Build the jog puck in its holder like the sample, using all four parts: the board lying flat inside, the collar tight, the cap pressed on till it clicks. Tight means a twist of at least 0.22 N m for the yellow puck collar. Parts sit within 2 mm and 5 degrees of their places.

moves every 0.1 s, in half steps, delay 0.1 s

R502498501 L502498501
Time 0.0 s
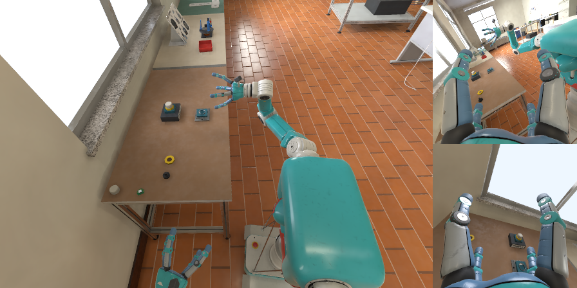C551 R489637435401508513515540591126t500427623i572500623m500572623r428500623e559697456 L468655284534507594587460471126t500573623i573500623m500427623r427500623e493704212

R503492499e510492503 L503492499
R504478499e527472508 L503478499e501482503
R504462499e534452511 L504462499e503466503
R504450499e535440509 L504450499e503454503
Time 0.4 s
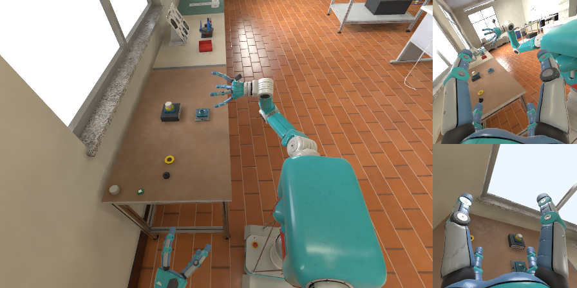C551 R490634435401508513515540591126t500427623i572500623m500572623r428500623e562694457 L468652284534507594587460471126t500573623i573500623m500427623r427500623e493702212

R503442499e529434509 L503444499e501448504
R502444501e524438505 L500446500e501450504
R502450501e520444504 L502450501e501452503
R500456500e518450503 L502454501e502456501
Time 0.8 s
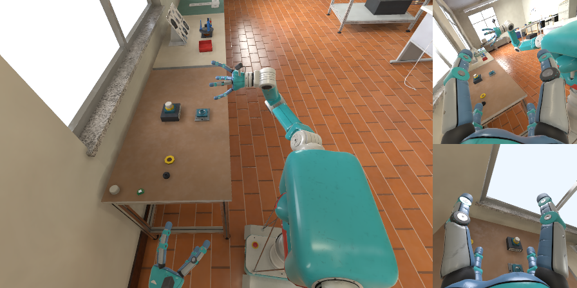C551 R490623435401508513515540591126t500427623i572500623m500572623r428500623e568680459 L468640284534507594587460471126t500573623i573500623m500427623r427500623e494691213

R500460500e516458503 L500462500e504462501
R500466500e516462501 L500466500e506466502
R501476498e516472501 L500476500e506474500
R503492499e510492501
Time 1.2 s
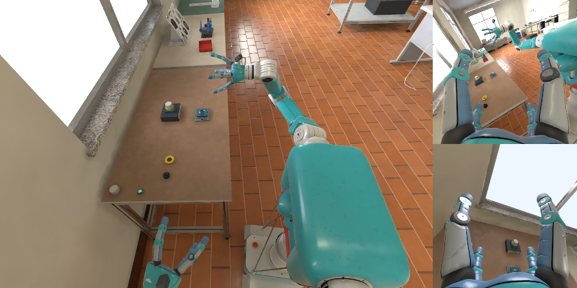C551 R489615435401508513515540590126t500427623i572500623m500572623r428500623e572669459 L468632284534507594587460471126t500573623i573500623m500427623r427500623e494682213

Re506502502
hold
hold
hold
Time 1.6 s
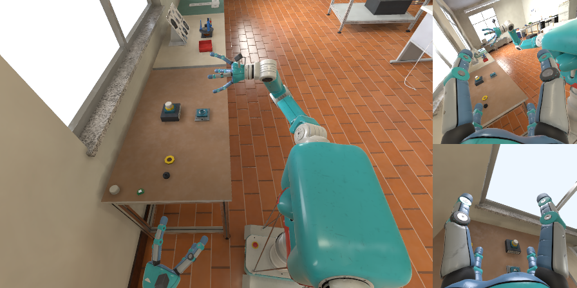C551 R489615435401508513515540590126t500427623i572500623m500572623r428500623e573668459 L468632284534507594587460471126t500573623i573500623m500427623r427500623e495681213

B500500499
L502498501 B498500493
B496500484
B493500474
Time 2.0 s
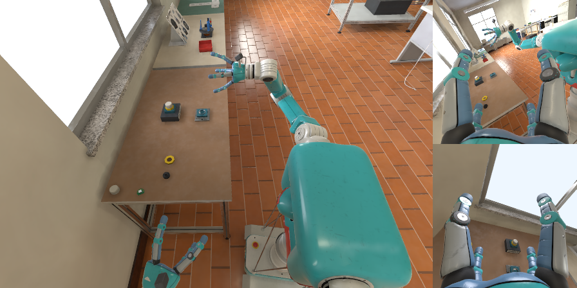C551 R491615436401508514516540590126t500427623i572500623m500572623r428500623e574668459 L468633285535507593587460470126t500573623i573500623m500427623r427500623e494680213

B490499464
R506496502 L504496501 B489498456
B487497447
B484497438
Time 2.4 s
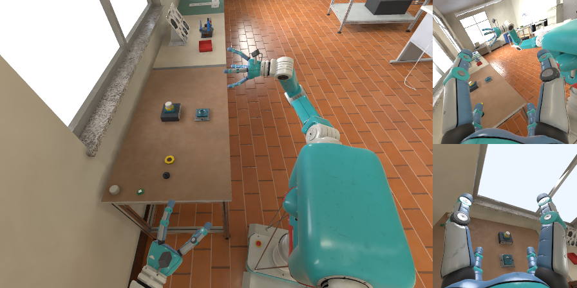C551 R509615443403508524525540588126t500427623i572500623m500572623r428500623e591668458 L470632295545507589583460462126t500573623i573500623m500427623r427500623e490681220

L502496501 B483495428
R507496498 B482494419
B480493409
R502498501 L502498501 B479492400
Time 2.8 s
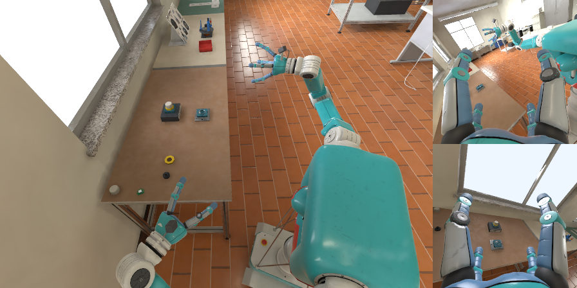C551 R538615450409508540539540583126t500427623i572500623m500572623r428500623e620668451 L476632311558507581576460449126t500573623i573500623m500427623r427500623e483680232

B479490395
R502498501 B480489390
R502498501500502500500 B481487390
L499498502500502500500 B481486389
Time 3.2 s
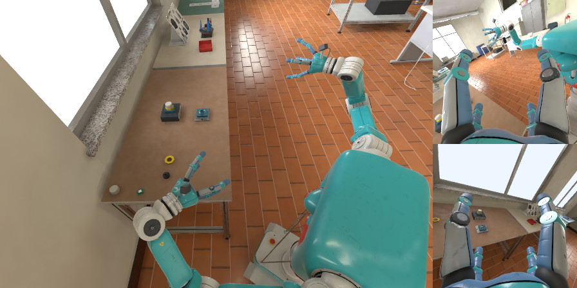C551 R579615452420508559557540572126t500427623i572500623m500572623r428500623e659668436 L487632330575507566563460433126t500573623i573500623m500427623r427500623e477680252

B482484392
B483481398
B483480399
L501498498 B485478406
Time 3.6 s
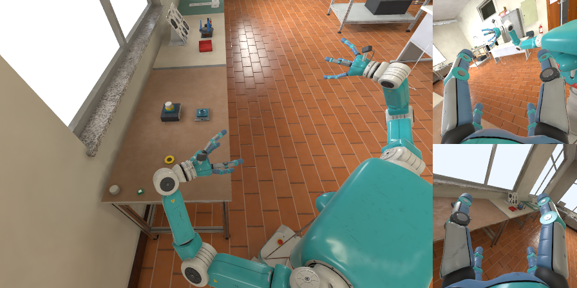C551 R619615446436508576572540557126t500427623i572500623m500572623r428500623e693668411 L502632349588507546545460420126t500573623i573500623m500427623r427500623e474680275

B486476413
B487475419
B488474426
B490472436
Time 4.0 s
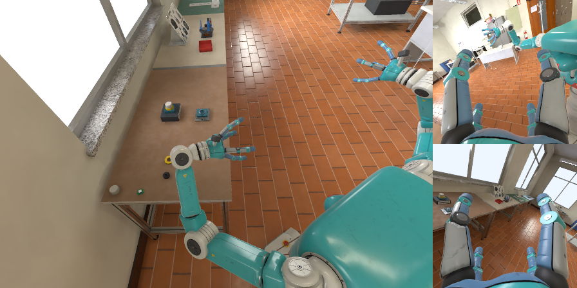C551 R646615437449508586581540544126t500427623i572500623m500572623r428500623e714668389 L514632360595507531531460414126t500573623i573500623m500427623r427500623e475680293

R497498501 L498498499500498500500 B492470448
R497498503500498500500 B495469463
L499498497 B497468478
B502467493
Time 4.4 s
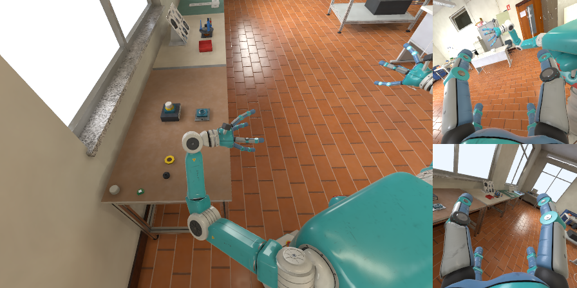C551 R663615429459507591585540535126t500427623i572500623m500572623r428500623e726668372 L523632369598507520521460411126t500573623i573500623m500427623r427500623e476680307

R497500501 L498498499 B510466501
L499498502 B520466511
L494500505 B529467513
R496498505 B537467511
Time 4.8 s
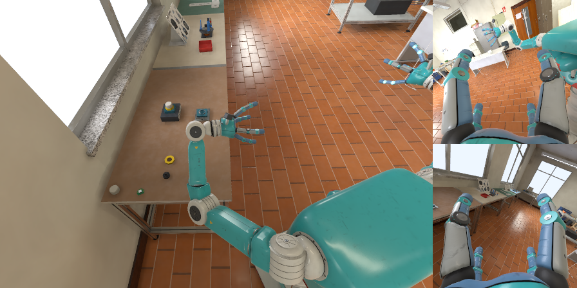C551 R667615434464508593587540531126t500427623i572500623m500572623r428500623e728668371 L524632380599507515517460410126t500573623i573500623m500427623r427500623e475680320

B545468509
B552468507
B558469506
B563469505
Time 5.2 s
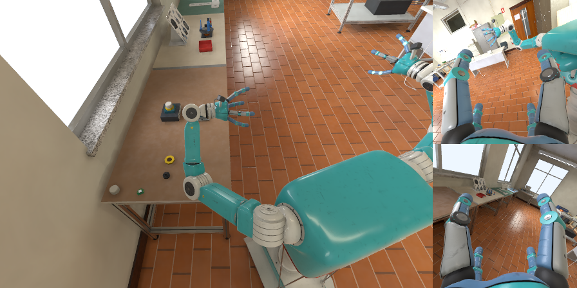C551 R664615451467508594588540527126t500427623i572500623m500572623r428500623e724668386 L520632403599507512514460409126t500573623i573500623m500427623r427500623e469680343

B565470504
B567470503
B565470504
B563471505
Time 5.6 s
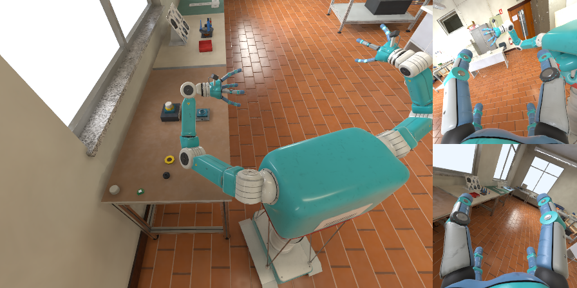C551 R661615477472508596589540522126t500427623i572500623m500572623r428500623e718668407 L515632436600507506509460409126t500573623i573500623m500427623r427500623e461680378

B561471506
B556471507
B550471508
B543472510
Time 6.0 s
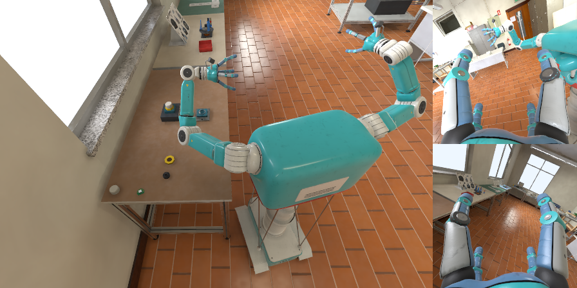C551 R660615499477508597590540518126t500427623i572500623m500572623r428500623e713668427 L512632465600507502504460409126t500573623i573500623m500427623r427500623e455680410

B534472513
B526472516
B516471518
hold
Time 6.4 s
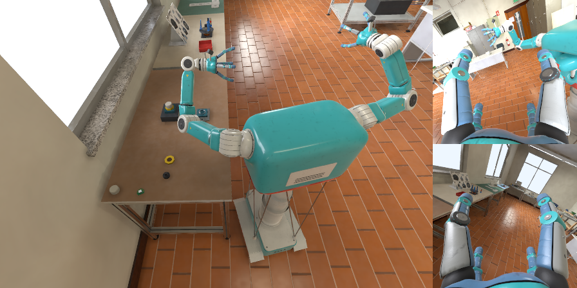C551 R660615511479508598590540516126t500427623i572500623m500572623r428500623e711668439 L511632481600507499502460409126t500573623i573500623m500427623r427500623e453680430

hold
hold
R500498500
hold
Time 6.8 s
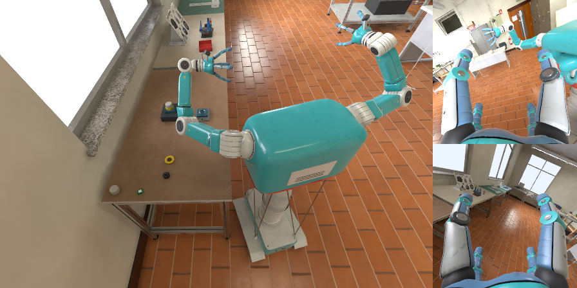C551 R655615515476508597590540519126t500427623i572500623m500572623r428500623e709668446 L507632479600507503505460409126t500573623i573500623m500427623r427500623e451680428

hold
hold
hold
hold
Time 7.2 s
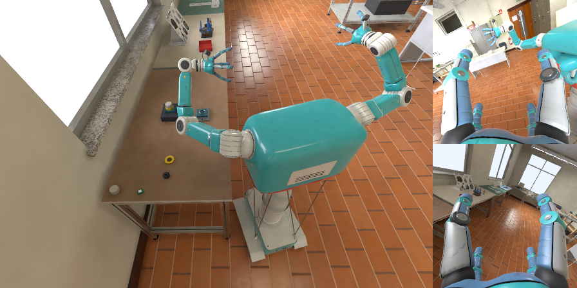C551 R655615515476508597590540519126t500427623i572500623m500572623r428500623e709668446 L507632479600507503505460409126t500573623i573500623m500427623r427500623e451680428

hold
L486504485490500505500t500497500i496500500m500504500r504500500 B500500500
L470512470478498510500t500488500i488500500m500512500r512500500
L447524456462494515500t500488500i488500500m500512500r512500500
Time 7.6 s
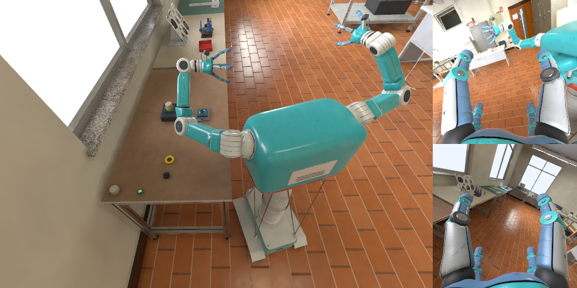C551 R654615517474508596589540521126t500427623i572500623m500572623r428500623e708668448 L504633477599510504508455411126t500571623i570500623m500430623r430500623e449680427

R505496489 L438530435452492521500t500490500i489500500m500511500r511500500
R509494486 L429534424446490525500t500493500i489500500m500511500r511500500
L419542429442486526500t500495500i489500500m500511500r511500500
L412546433439482527500t500495500i489500500m500511500r511500500
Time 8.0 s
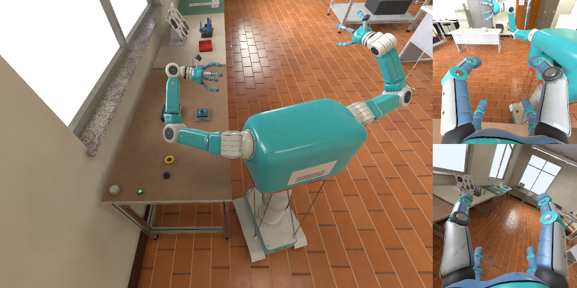C551 R655615515475508597590540520126t500427623i572500623m500572623r428500623e708668447 L490641464596528503523428434099t500557624i555500624m500445624r445500624e438677413

L412546431444480527500t500494500i489500500m500511500r511500500
R499496496 L412546433448476526500t500493500i489500500m500511500r511500500
R496496501 L408552438447474528500t500492500i488500500m500512500r512500500e473456406
L406554444450472526500t500491500i488500500m500512500r512500500e479436399
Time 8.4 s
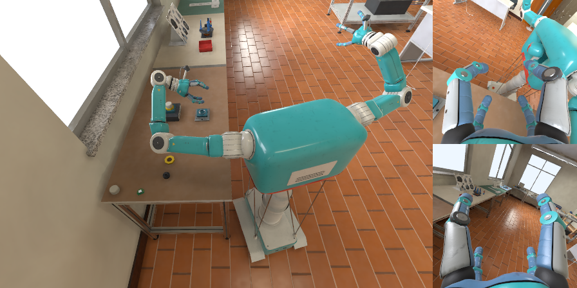C551 R655615514476508597590540519126t500427623i572500623m500572623r428500623e709668446 L471653450588547503547415474079t500550624i543500624m500457624r457500624e429670392

R500498500 L408554444452468527500t500491500i488500500m500512500r512500500e487426408
L418550441456466533500t500490500i487500500m500513500r513500500e499416410
L424550441459464538500t500488500i487500500m500513500r513500500e506424418
L439542446469468539500t500487499i487500499m500513499r513500499e510452432
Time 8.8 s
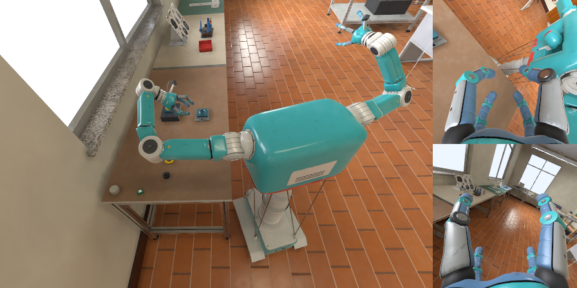C551 R655615515476508597590540519126t500427623i572500623m500572623r428500623e709668446 L451665438574567504566427517053t500538624i529500624m500471624r471500624e426655371

L453536450476472539500t500487499i493500499m500507499r507500499e510476447
L458532452479472540500t500487500i494500500m500506500r506500500e508502454
L462534446483468547500t500492500i498500499m500502499r502500499e507526450
L460536440486462552500t500492496i484500493m500516493r516500493e511528436
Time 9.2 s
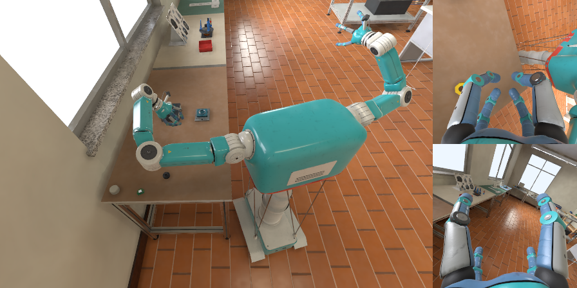C551 R655615515476508597590540519126t500427623i572500623m500572623r428500623e709668446 L440674427550587504576454545028t500522623i519500623m500481623r481500623e428649359

L459536437490460553500t500496500i499500500m500501500r501500500e516524428
L461536438494458555500t500492497i489500495m500511495r511500495e522514427
L460538440498458554500t500503502i506500503m500494503r494500503e526520424
L456540438501456551500t500501501e529534432
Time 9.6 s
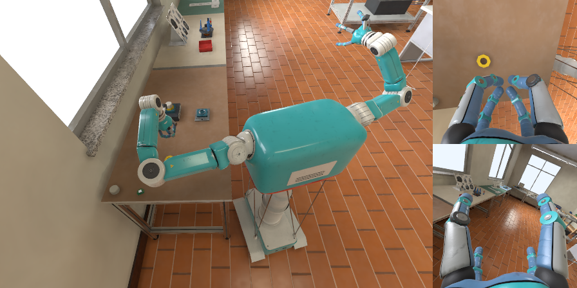C551 R655615515476508597590540519126t500427623i572500623m500572623r428500623e709668446 L430684413509599508570488571012t500515621i510500620m500490620r490500620e431654344

L445542439505452545500e532542430
L434556436507446538500e538552432
L424556441509442524500e535546446
L415560442512440510500e531538459
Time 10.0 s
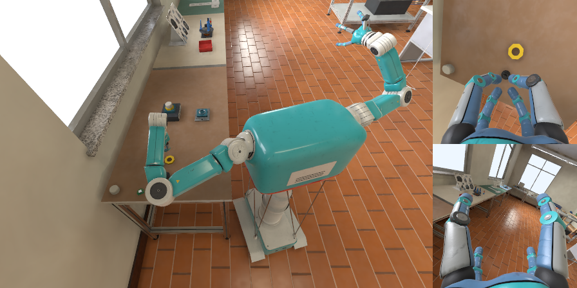C551 R655615515476508597590540519126t500427623i572500623m500572623r428500623e709668446 L416694400475596509539502592020t500517623i517500623m500483623r483500623e438664329

L414564440511442499500
L419564437509446492500
L426564433508448481500
L434564427504452474500
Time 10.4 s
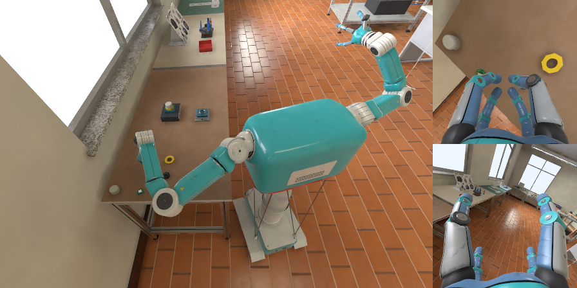C551 R655615515476508597590540519126t500427623i572500623m500572623r428500623e709668446 L398709387475597505497494600021t500517623i517500623m500483623r483500623e444671322

L443562428501458469500
L453554435501464471500
L467538452498474479500
L480520471498484487500
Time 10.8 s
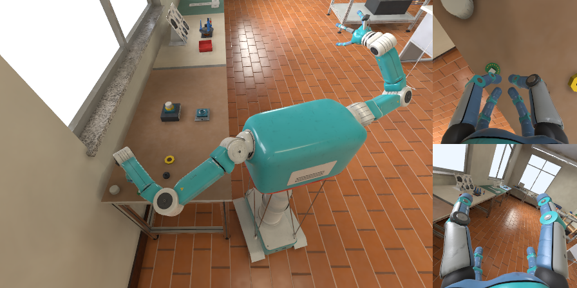C551 R655615515476508597590540519126t500427623i572500623m500572623r428500623e709668446 L387722372496600501466497594021t500517623i517500623m500483623r483500623e444675324

L491506487
hold
L500498500500500500500
L500498500
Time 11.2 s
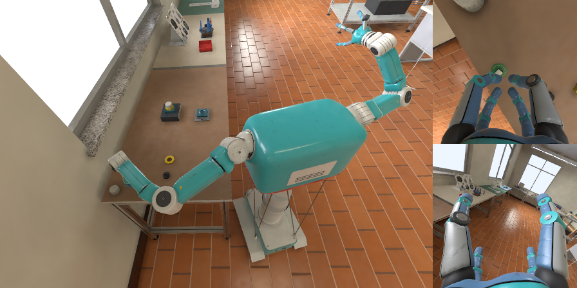C551 R655615515476508597590540519126t500427623i572500623m500572623r428500623e709668446 L385724370500600500461500592021t500517623i517500623m500483623r483500623e442675326

R500498500
hold
hold
L501496498
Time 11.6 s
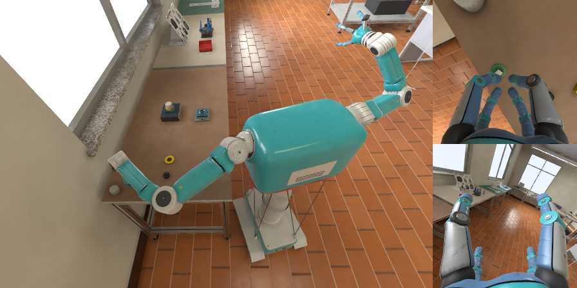C551 R655615515476508597590540519126t500427623i572500623m500572623r428500623e709668446 L385724370500600500461500592021t500517623i517500623m500483623r483500623e442675326

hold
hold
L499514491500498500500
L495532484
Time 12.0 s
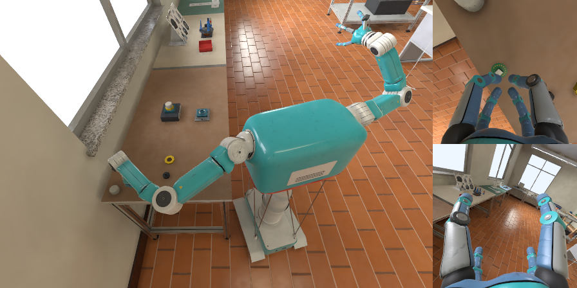C551 R655615515476508597590540519126t500427623i572500623m500572623r428500623e709668446 L385724370500600500461500592021t500517623i517500623m500483623r483500623e442675326

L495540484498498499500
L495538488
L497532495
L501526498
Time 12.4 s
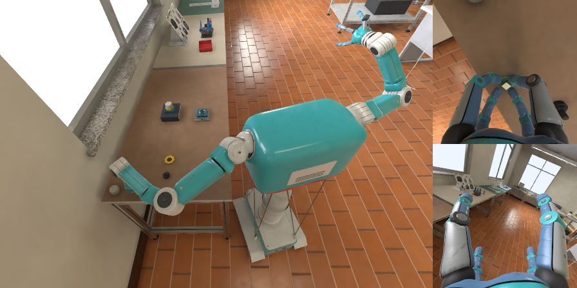C551 R655615515476508597590540519126t500427623i572500623m500572623r428500623e709668446 L384733367500600499460501591021t500517623i517500623m500483623r483500623e443678326

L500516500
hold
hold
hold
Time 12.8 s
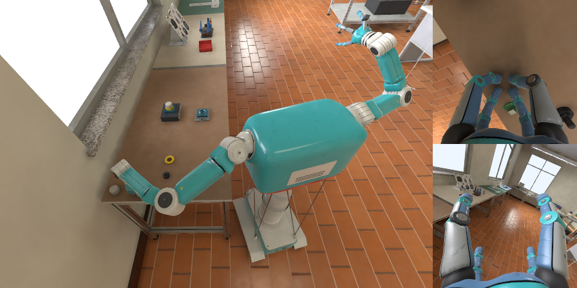C551 R655615515476508597590540519126t500427623i572500623m500572623r428500623e709668446 L384736367500600500460501592021t500517623i517500623m500483623r483500623e443679326

L501480498
L503460499
L513446498501502503500e507486483
L529444494501506503500e514488475
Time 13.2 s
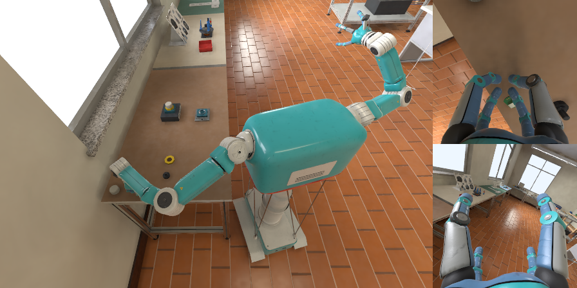C551 R655615515476508597590540519126t500427623i572500623m500572623r428500623e709668446 L384730367500600500460500592021t500517623i517500623m500483623r483500623e443677325

L551464491500510500500
L564486488501514498500
L559496491501514498500
L544498493500510500500
